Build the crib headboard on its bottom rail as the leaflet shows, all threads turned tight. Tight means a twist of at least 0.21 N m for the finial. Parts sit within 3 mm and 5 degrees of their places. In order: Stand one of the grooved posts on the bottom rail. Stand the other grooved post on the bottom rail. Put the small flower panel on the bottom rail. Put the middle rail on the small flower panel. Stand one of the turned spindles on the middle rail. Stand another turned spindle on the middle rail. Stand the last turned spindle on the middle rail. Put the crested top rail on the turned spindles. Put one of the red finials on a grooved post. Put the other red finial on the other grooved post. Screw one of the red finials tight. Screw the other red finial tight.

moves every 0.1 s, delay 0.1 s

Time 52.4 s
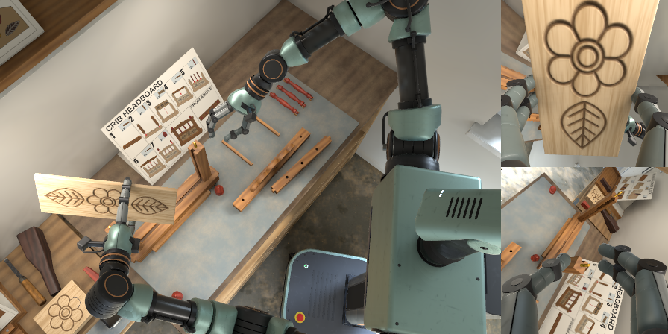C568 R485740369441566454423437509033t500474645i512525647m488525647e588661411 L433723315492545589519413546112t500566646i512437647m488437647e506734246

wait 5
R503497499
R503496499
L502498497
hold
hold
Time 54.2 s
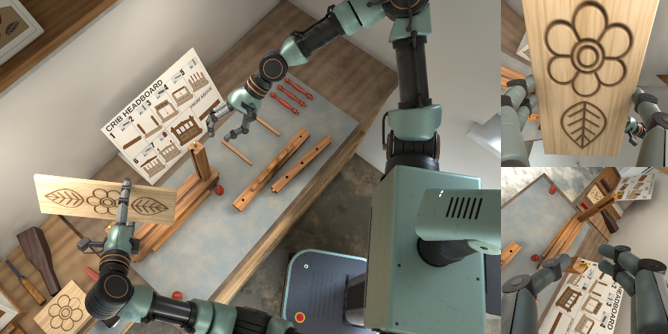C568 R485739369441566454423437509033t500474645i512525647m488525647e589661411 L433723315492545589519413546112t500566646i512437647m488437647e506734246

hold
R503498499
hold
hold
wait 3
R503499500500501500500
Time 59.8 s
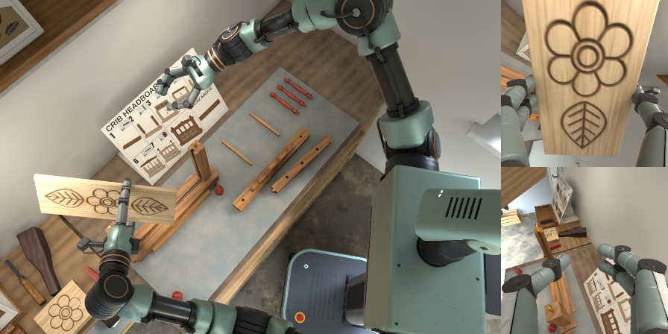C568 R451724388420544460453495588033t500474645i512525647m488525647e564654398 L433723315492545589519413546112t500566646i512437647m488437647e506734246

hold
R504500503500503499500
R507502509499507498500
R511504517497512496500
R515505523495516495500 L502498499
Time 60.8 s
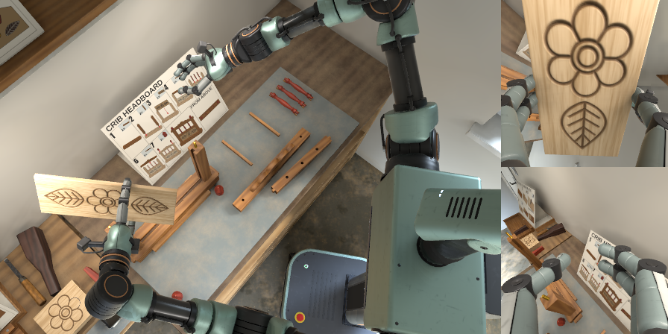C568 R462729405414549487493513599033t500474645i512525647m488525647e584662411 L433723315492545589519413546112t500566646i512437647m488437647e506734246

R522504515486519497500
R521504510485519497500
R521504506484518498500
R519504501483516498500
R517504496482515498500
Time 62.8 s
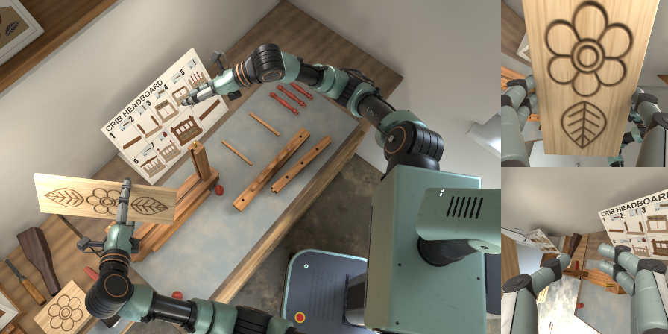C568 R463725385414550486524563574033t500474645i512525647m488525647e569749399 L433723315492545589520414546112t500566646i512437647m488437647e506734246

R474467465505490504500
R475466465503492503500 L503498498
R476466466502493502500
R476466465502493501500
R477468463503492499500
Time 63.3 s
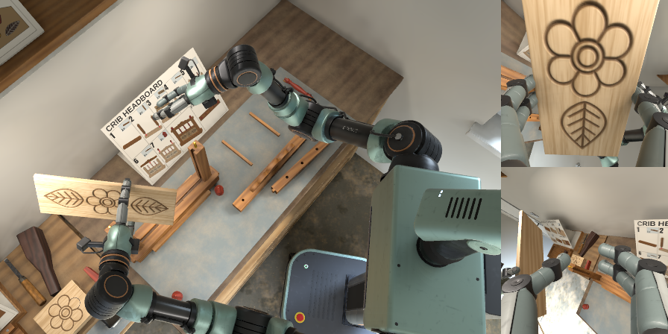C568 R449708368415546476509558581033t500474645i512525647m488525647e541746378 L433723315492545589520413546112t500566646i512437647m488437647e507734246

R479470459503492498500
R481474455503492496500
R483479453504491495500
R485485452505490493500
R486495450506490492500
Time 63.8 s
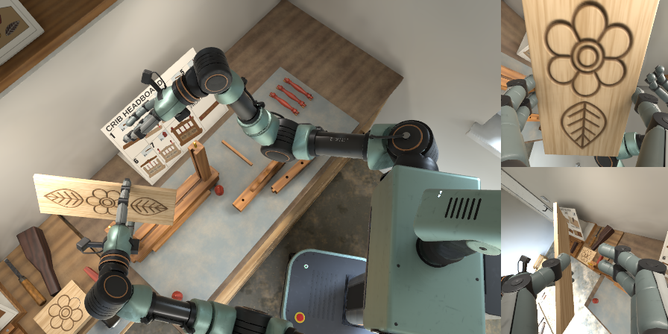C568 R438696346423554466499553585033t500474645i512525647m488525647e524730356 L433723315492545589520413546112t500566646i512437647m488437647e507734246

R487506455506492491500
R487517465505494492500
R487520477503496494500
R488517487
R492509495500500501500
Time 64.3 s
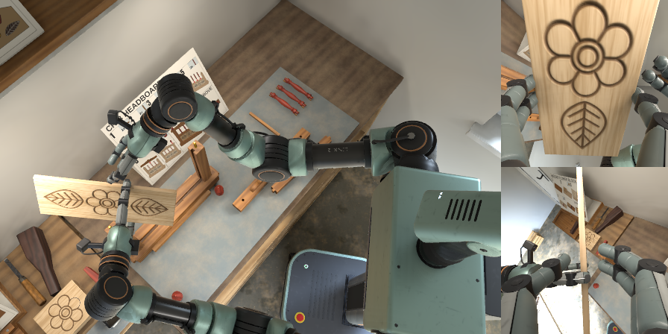C568 R431702327436567462496546589033t500474645i512525647m488525647e520724343 L433723314492545589520413546112t500566646i512437647m488437647e507734246

hold
hold
hold
R502499500
hold
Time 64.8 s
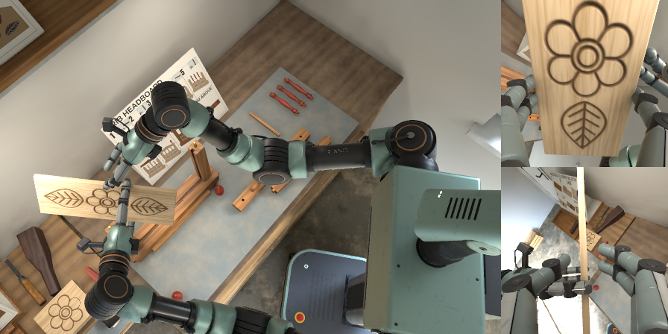C568 R429704326435566463495546589033t500474645i512525647m488525647e520725343 L433723315492545589520413546112t500566646i512437647m488437647e507734246

hold
R501500501
hold
hold
hold
R499502497
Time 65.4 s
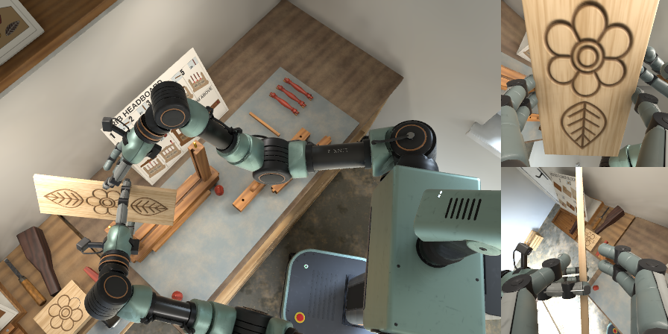C568 R428704327435566463495546589033t500474645i512525647m488525647e520725343 L433723315492545589520413546112t500566646i512437647m488437647e507734246

R495506494
R491509491500501500500
R489510491
R489512491
R490511493
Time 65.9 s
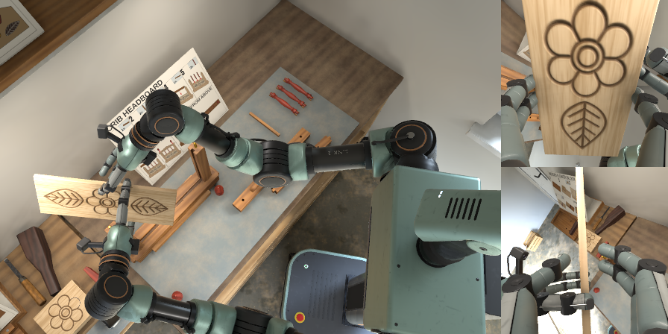C568 R424709324434566463496546589033t500474645i512525647m488525647e520725340 L433723315492545589520413546112t500566646i512437647m488437647e507734246

R493508495
R497504497
hold
R502499499
hold
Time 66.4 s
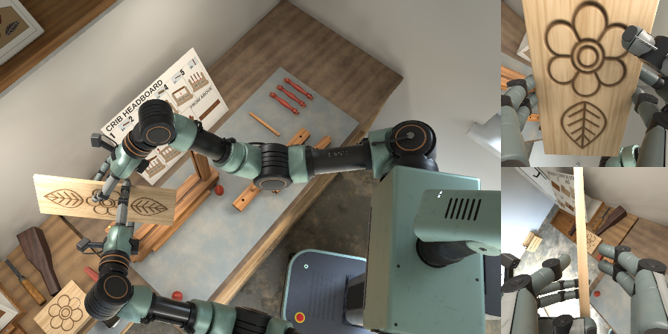C568 R421712322434566463496546589033t500474645i512525647m488525647e520725339 L433723315492545589520413546112t500566646i512437647m488437647e507734246

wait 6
Rt500505500i500495500m500495500
Li500522502m500526502
Rt500505500i500495500m500495500
Rt500505500i500495500m500495500
Rt500505500i500495500m500495500
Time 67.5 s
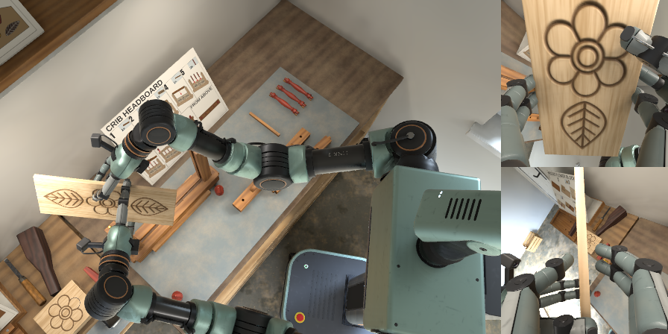C568 R421712322434566463496546589024t500479645i512520647m488520647e520725339 L433723315492545589520413546112t500566646i512437647m488437647e507734246

Rt500505500i500495500m500495500
Rt500505500i500495500m500495500
R502498499t500505500i500495500m500495500
Rt500505500i500495500m500495500
Rt500505500i500495500m500495500
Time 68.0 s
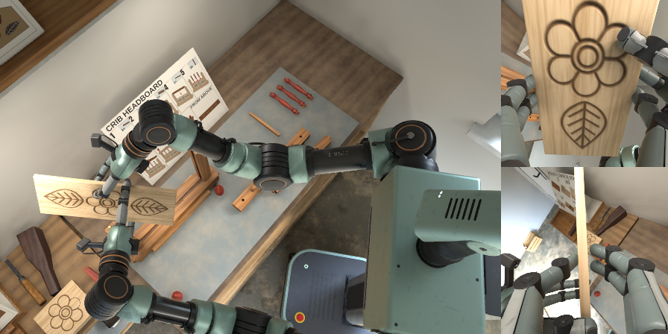C568 R421712322434566463496546589009t500486645i512513647m488513647e520725339 L433723315492545589520413546112t500566646i512437647m488437647e507734246

Rt500500499i500495500m500495500
Rt500505497i500496498m500496498
Rt500515493i500490495m500490495
Rt500524488i500485492m500484492
Rt500524488i500483492m500483492
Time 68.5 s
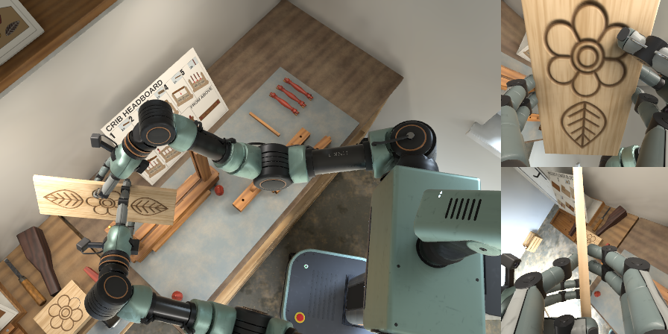C568 R421712321434566463496546589005t500488645i512510646m488510646e520725339 L433723315492545589520413546112t500566646i512437647m488437647e507734246

hold
Rm500482492
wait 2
L502499500500500500500t500486502i500511501m500513502
Lt500501500i500500501m500500501
Lt500501500i500498500m500498500
Lt500502500i500497500m500497500
Lt500503500i500497500m500497500
R503498500 Lt500507500i500493500m500493500
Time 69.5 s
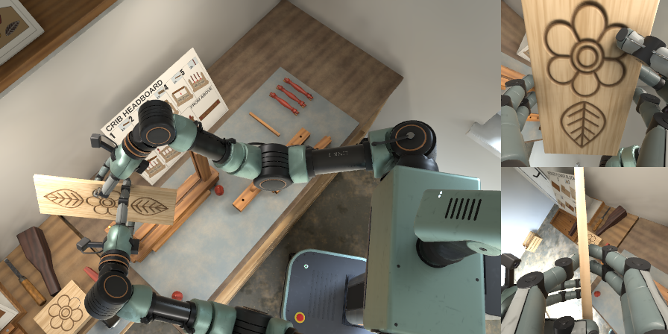C568 R421712321434566463496546589004t500489645i512510646m488511647e520725339 L433723315492545589520413546119t500569646i512433647m488433647e507734246

Li500493500m500493500
hold
hold
hold
hold
hold
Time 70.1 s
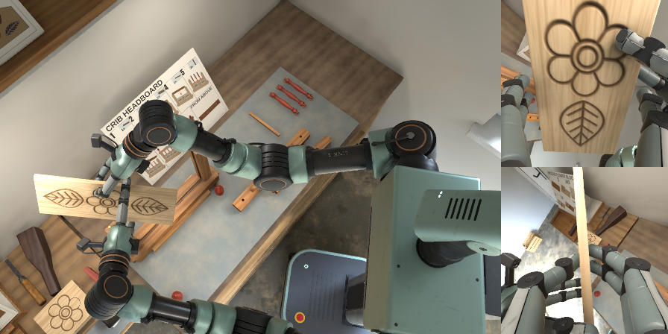C568 R421712322434566463496546589004t500489645i512510646m488511647e520725339 L433723315492545589520413546126t500575645i512426647m488426647e507734246

R502498500
hold
L503499501
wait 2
Rm500481490
hold
R502499500500499500500 L502498499
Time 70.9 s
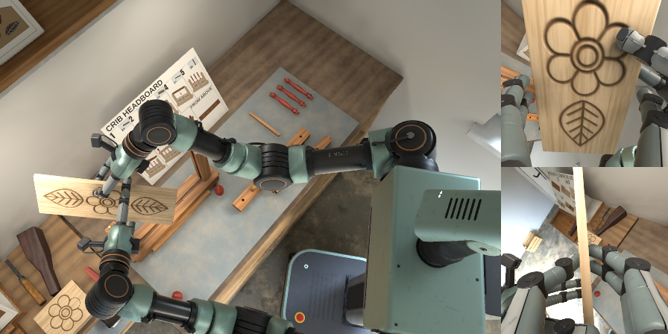C568 R421712322434566463496546589004t500489645i512510646m488511646e520725339 L433723315492545589520413546126t500575645i512426647m488426647e507734246

R504502502502497500500 L502495494
R506505504505494500500 L503493487
R508510507509490500500 L506493477499499499500
R510515510511486499500 L509498471498497497500
R513521515514481499500 L512511470495491494500
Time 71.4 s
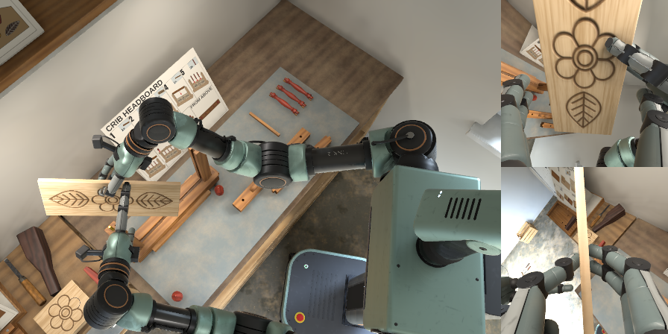C568 R423717324440570462484536592004t500489645i512510646m488511646e521726342 L435721307491547588517414548126t500575645i512426647m488426647e507737242

R516524518516478499500 L513521473494485492500
R518528522517476498500 L509515473495479492500
R519530524517475497500 L504502471497476493500
R518527523516475497500 L500494471498476494500
R516524519515476497500 L500496472500478494500
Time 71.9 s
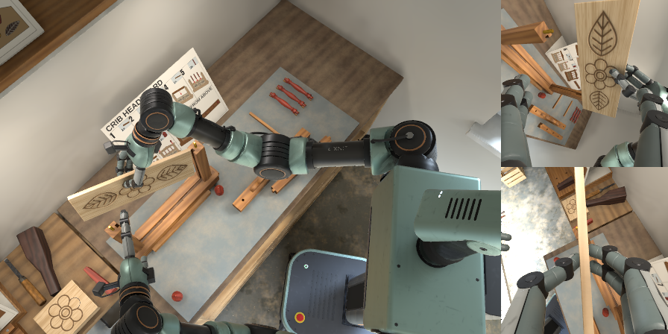C568 R431732335459583463446511584004t500489645i512510646m488511646e522728349 L437727292468555577487417554126t500575645i512426647m488426647e513749237

R512519511512479499500 L501499476501482495500
R509516505509483500500 L502501481501485495500
R506515501506489500500 L502500486501489496500
R504514500503495500500 L502501491500492497500
R502509499 L502500496
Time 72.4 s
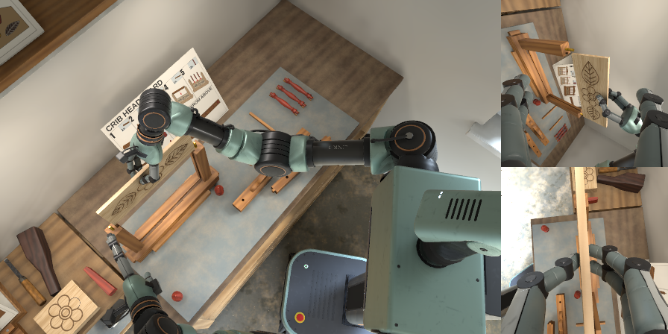C568 R435742339469589466427500568004t500489645i512510646m488511646e522730349 L437727282454557568468418547126t500575645i512426647m488426647e516753234

L502499499500499500500
R502499500500500500500
hold
hold
R503501501501499501500 L502499500
R503504502501498501500
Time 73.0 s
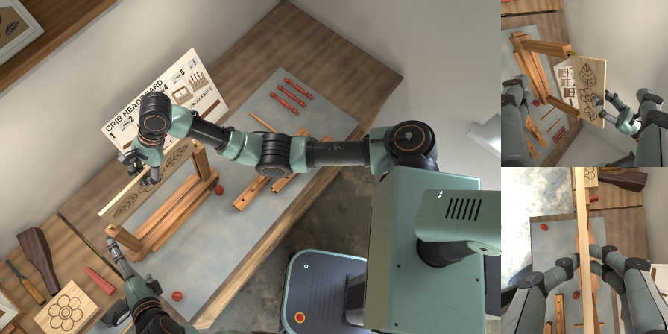C568 R435743339468589466427500568004t500489645i512510646m488510646e523731349 L437727282454557567467418547126t500575645i512426647m488426647e516753234

R502504502
R502501501
hold
hold
hold
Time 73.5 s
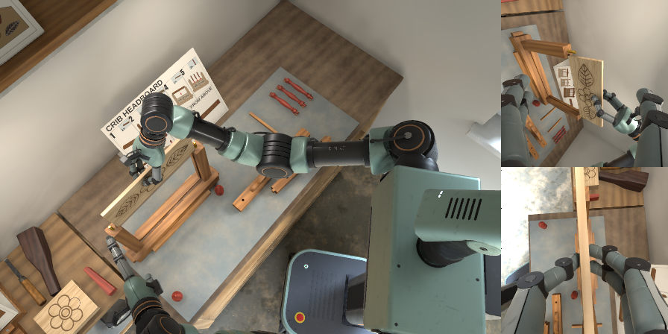C568 R435745339468589466425499567004t500489645i512510646m488510646e523732350 L437727282454557567467418547126t500575645i512426647m488426647e516753234

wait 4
R501498500501500501500
R501499500
R502501500
R502502499
R501501499
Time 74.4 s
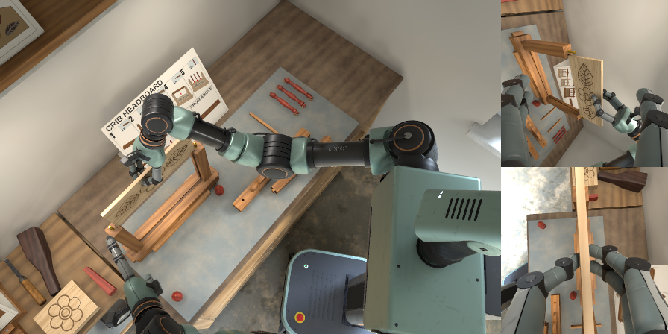C568 R435746339468589467425498567004t500489645i512510646m488510646e523732349 L437727282454557567467418547126t500575645i512426647m488426647e516753234

R500500498
R501500499500500501500
R502501500
R504501501499500501500
R504500502t500521489i500482491
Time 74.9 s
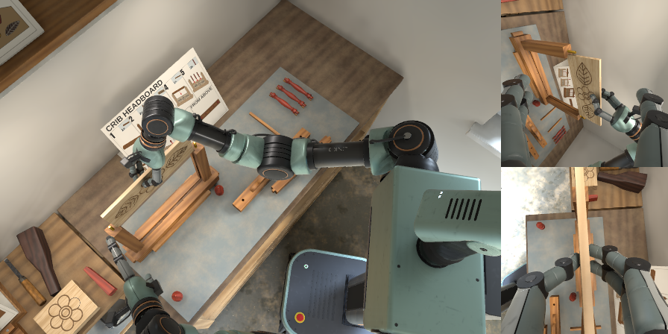C568 R435747339467588466425497567004t500489645i512510646m488510646e524734349 L437727282454557567467418547126t500575645i512426647m488426647e516753234

hold
hold
hold
R501494499501500500500
R501489499501500499500
R502489499
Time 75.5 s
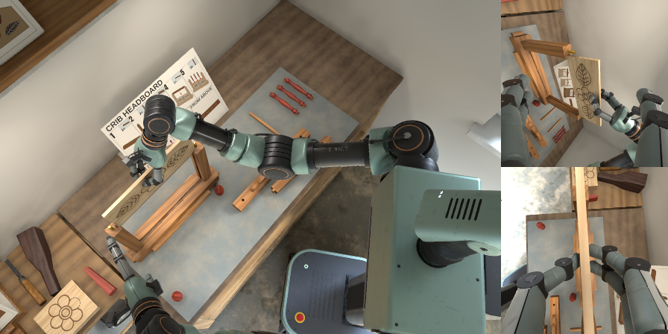C568 R435746339467588466425497567004t500489645i512510646m488510646e523732349 L437727282454557567467418547126t500575645i512426647m488426647e516753234

R502494500
R502496500
hold
hold
hold
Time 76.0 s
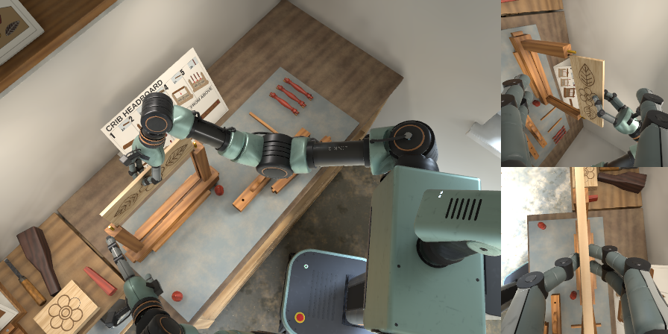C568 R435744339468588466425498567004t500489645i512510646m488510646e523732350 L437727282454557567467418547126t500575645i512426647m488426647e516753234

R502500499501500500500
R503501499
R503501499
hold
R502501500
R502502500
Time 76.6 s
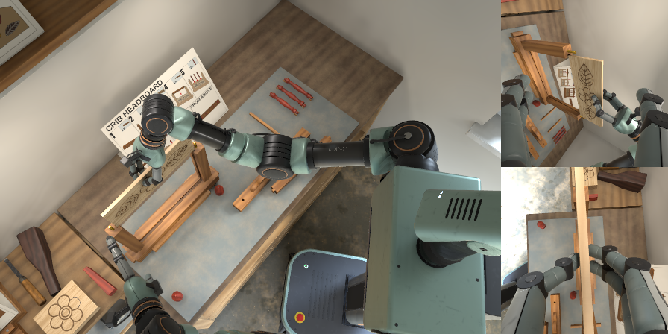C568 R435745339468589467425497567004t500489645i512510646m488510646e523732349 L437727282454557567467418547126t500575645i512426647m488426647e516753234

R501502499
R501500498
R501500498
R502501500
R503501501499500501500
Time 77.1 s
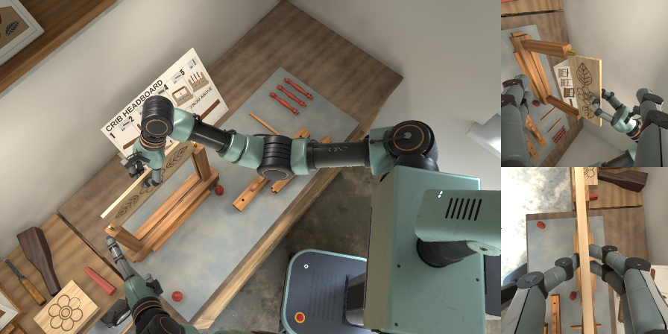C568 R435746339468589467425497567004t500489645i512510646m488510646e524733349 L437727282454557567467418547126t500575645i512426647m488426647e516753234

R504500502
hold
hold
hold
R502503499
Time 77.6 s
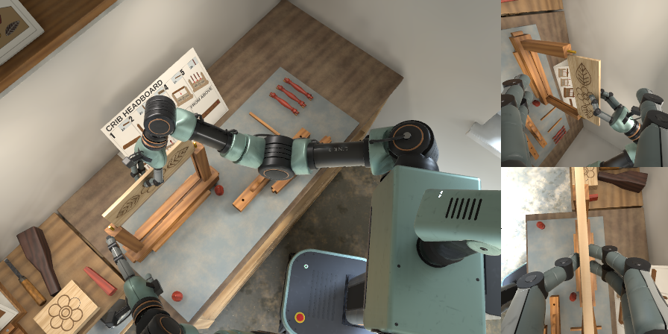C568 R435747339467588466425498567004t500489645i512510646m488510646e524734349 L437727282454557567467418547126t500575645i512426647m488426647e516753234

R502507500
R502513500
R502518500
R502524500
R502528500
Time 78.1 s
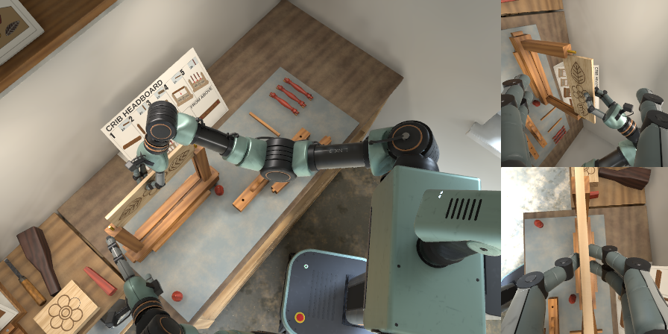C568 R435756339467588466425498567004t500489645i512510646m488510646e526739349 L437727282454557567467418547126t500575645i512426647m488426647e516753234

R502534500
R502538500
R502538500
R502538500
R502539500
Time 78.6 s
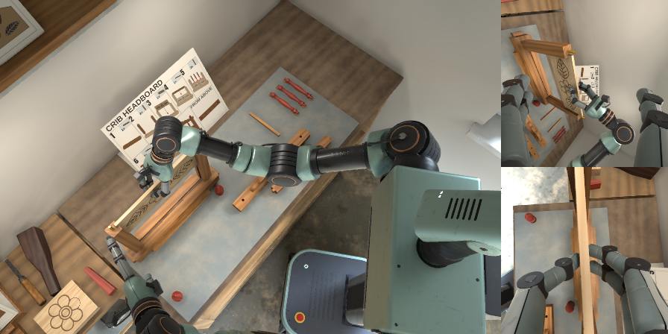C568 R435775339467588466425498567004t500489645i512510646m488510646e531746348 L437727282454557567467418547126t500575645i512426647m488426647e516753234

R502538500
R502538500
R502537500
R502535500
R502531500
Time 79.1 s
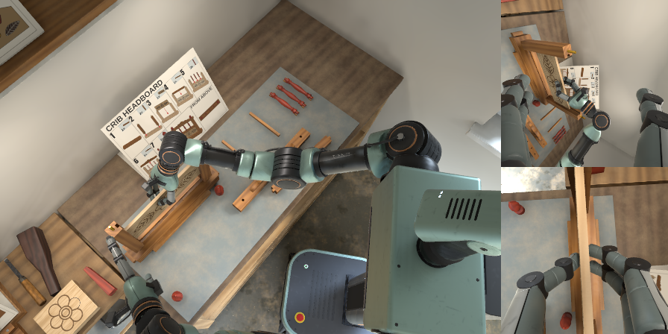C568 R435796339467588466425498567004t500489645i512510646m488510646e534750348 L437727282454557567467418547126t500575645i512426647m488426647e516753234

R503526500
R502520500
R502515500
R502509500
R502504499
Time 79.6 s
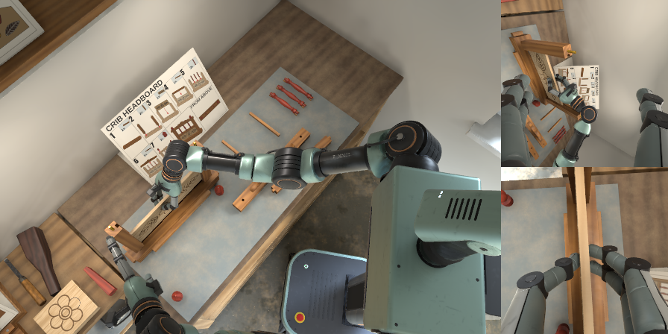C568 R435807339467588466425498567004t500489645i512510646m488510646e534751348 L437727282454557567467418547126t500575645i512426647m488426647e516753234

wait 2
R502497500
hold
R502498500
R502499500501500499500
R502500499
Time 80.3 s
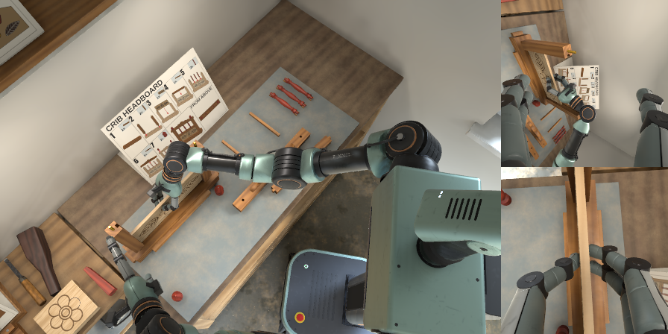C568 R435808339467588466425498567004t500489645i512510646m488510646e534750348 L437727282454557567467418547126t500575645i512426647m488426647e516753234

R502501499
hold
R502499499
R501499499
hold
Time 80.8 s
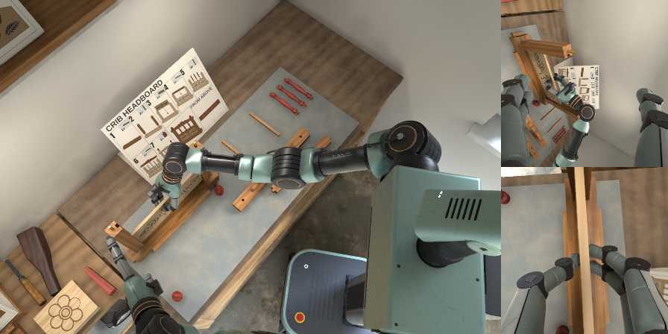C568 R435809339468589467425498567004t500489645i512510646m488510646e533750348 L437727282454557567467418547126t500575645i512426647m488426647e516753234

R502500499
R503501500499500501500
R503503501
R503503501
hold
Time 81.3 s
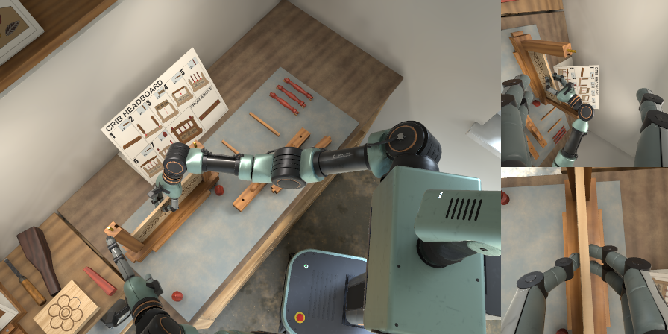C568 R435810339467588466425498567003t500489645i512510646m488510646e533750348 L437727282453557567467418547126t500575645i512426647m488426647e516753234

R504502501
hold
hold
R504498501
R504495501
R503492501
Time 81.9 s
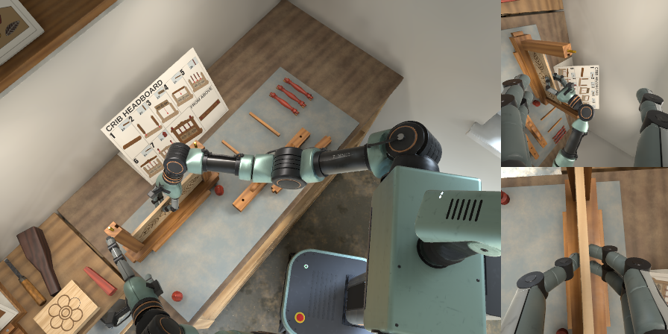C568 R435809339467588466425498567004t500489645i512510646m488510646e534750348 L437727282454557567467418547126t500575645i512426647m488426647e516753234

R503491501
R503492500
hold
hold
hold
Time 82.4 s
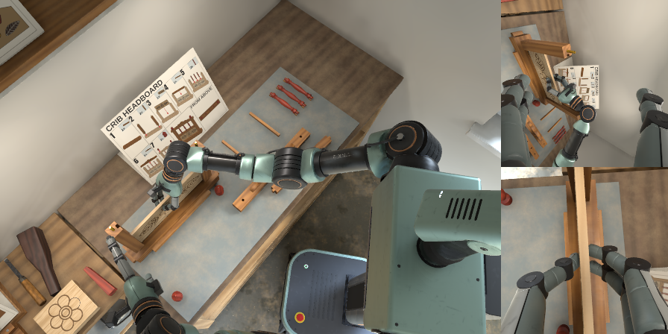C568 R435807339467588466425498567004t500489645i512510646m488510646e534751348 L437727282454557567467418547126t500575645i512426647m488426647e516753234

R503499502501500500500
R505500503502500499500
R505501503
R504502502
R504503502
hold
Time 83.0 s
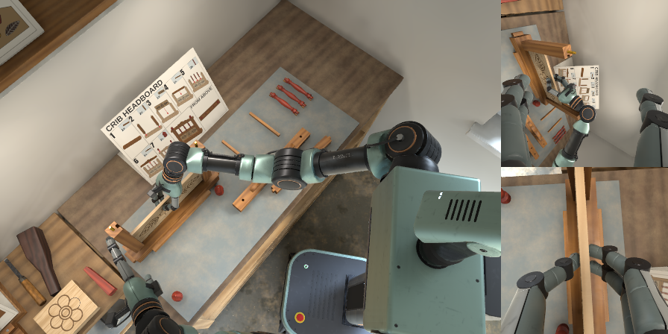C568 R435808339468589467425497567004t500489645i512510646m488510646e534751348 L437727282454557567467418547126t500575645i512426647m488426647e516753234

R503501502
R503501501
R504502502
R505503502500500500500
R505505503499500500500
